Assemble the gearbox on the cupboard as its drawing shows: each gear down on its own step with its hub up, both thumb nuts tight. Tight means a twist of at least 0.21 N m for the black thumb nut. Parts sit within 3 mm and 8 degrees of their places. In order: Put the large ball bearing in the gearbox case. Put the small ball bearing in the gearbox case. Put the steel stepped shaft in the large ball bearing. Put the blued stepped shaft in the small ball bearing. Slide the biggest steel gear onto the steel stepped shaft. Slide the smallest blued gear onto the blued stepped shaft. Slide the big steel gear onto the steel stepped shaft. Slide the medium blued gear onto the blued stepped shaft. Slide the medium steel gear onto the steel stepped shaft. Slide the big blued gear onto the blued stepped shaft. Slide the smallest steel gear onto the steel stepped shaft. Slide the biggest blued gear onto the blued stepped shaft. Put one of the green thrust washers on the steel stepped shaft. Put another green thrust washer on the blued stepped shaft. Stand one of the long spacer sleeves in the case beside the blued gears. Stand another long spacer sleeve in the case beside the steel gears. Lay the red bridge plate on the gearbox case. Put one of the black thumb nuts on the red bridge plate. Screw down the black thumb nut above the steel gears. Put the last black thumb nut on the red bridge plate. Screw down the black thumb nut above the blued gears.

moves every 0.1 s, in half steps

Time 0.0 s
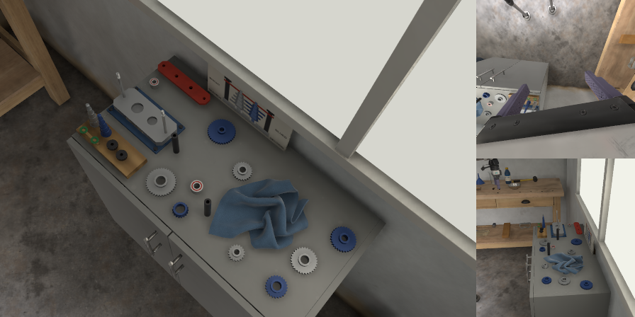C564 R341692358500600499408500539110e262652318

hold
B502498498
B507494494
B514487488
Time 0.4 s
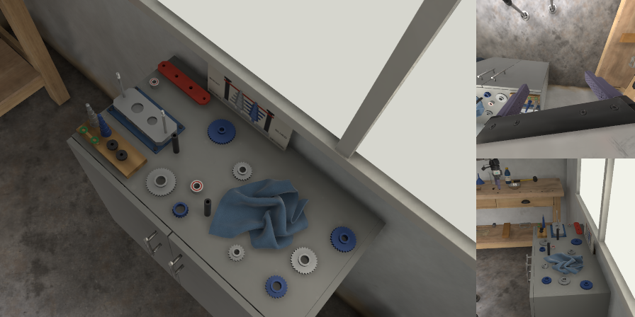C564 R345692359500600499408501540110e264652319

B521480482
B528473477
B534468472
B538464468
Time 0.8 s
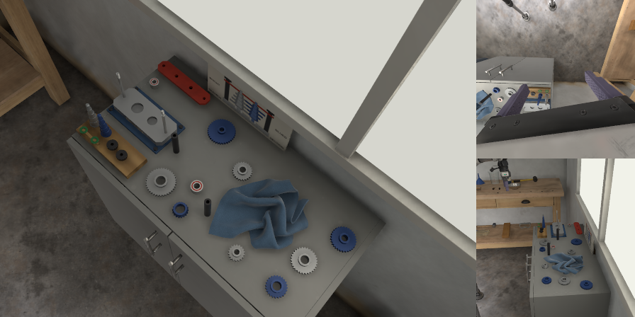C564 R370692363500600499411500546110e284652328

B541461465
B543458463
B545456461
B545456461
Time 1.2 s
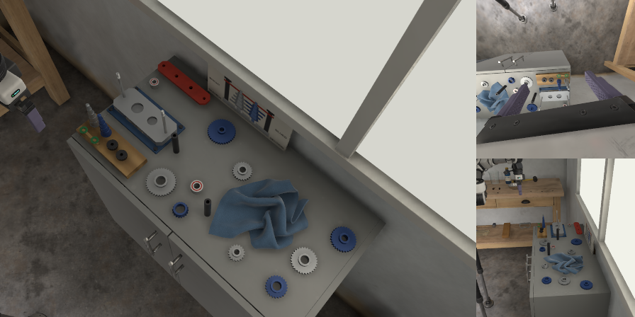C564 R403692366500600499416500554110e318652340

B544457462
B542459464
B539462467
B535466470
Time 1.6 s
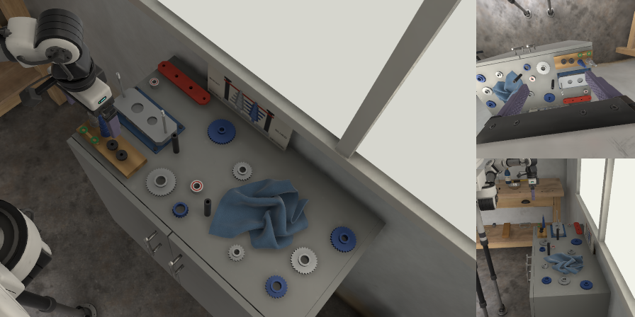C564 R441692365500600499422500563110e353651348

B530472474
B524478479
B518484485
B511490491
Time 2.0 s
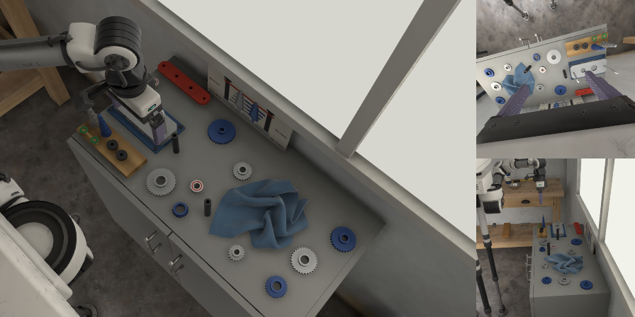C564 R463692362499600499427500568110e375651351

hold
hold
hold
hold
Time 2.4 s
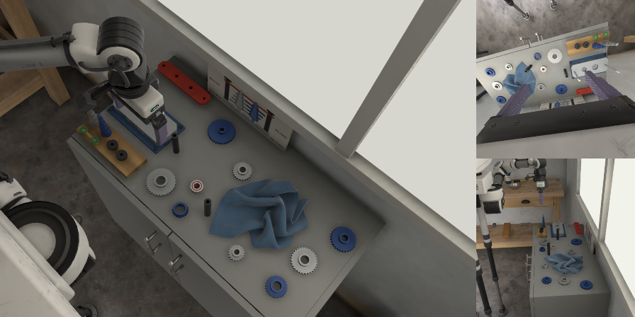C564 R464692362500600499427500568110e376651352

hold
R508520499500510500496
R515540497500520500490
R520552498500528500500
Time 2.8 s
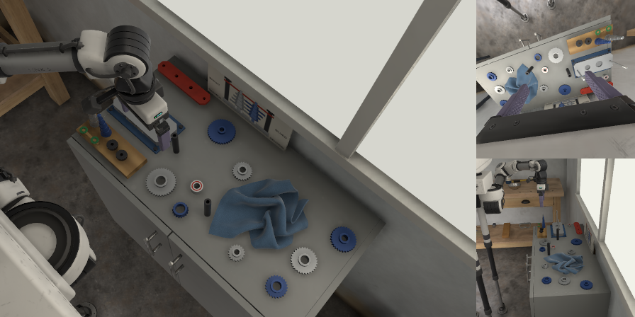C564 R467698362500600499434500575110e377654354

R521552500500532500483
R523556498500536500500e518532528
R525560498500538500493e518532528
R525564498501538498500
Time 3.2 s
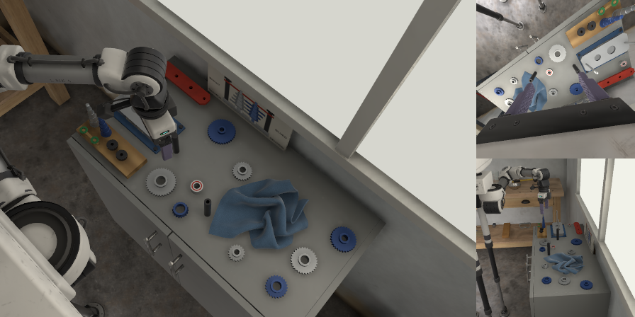C564 R472710361499600499456501590086e381661360

R528564498501538498494
R527564499500538500500
R525564498500538500493
R527566497501538498500e526534522
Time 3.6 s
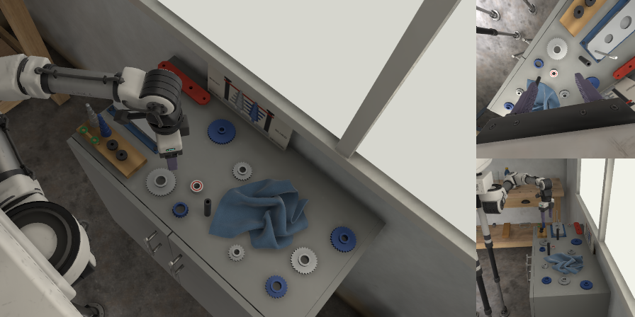C564 R477724360500600499482501598073e386670366

R527566497501538498494
R525564498502538501500
R527564499500538500493
R527564499500536500500
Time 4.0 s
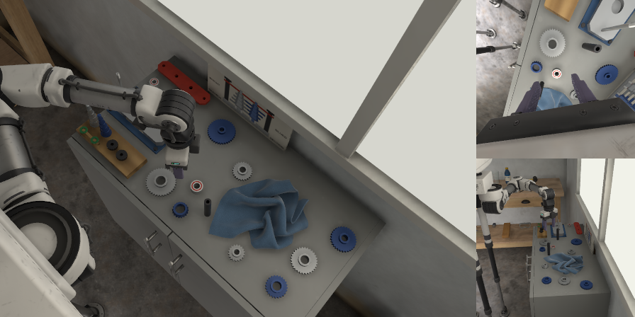C564 R483737360500600499510501599060e392678371

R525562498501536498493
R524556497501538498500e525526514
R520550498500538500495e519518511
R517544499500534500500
